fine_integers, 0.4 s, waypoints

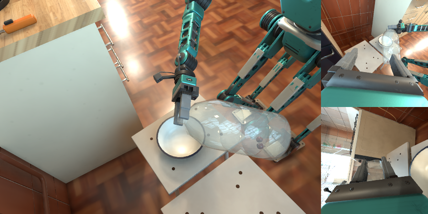R 566 80 703, 56 82 -13, 28 -34 -90, 41. L 353 441 853, 64 -59 -49, -68 -73 -1, 94. Camera 689 405 1244, -13 -58 -80, -89 43 -17
56574,8017,70299,-17589,1456,-7602,4141,35298,44116,85311,22635,-8980,13294,9400

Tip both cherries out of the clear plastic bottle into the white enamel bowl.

56626,5141,63646,-17380,4919,-4738,3218,35302,44112,85309,22636,-8979,13294,9400
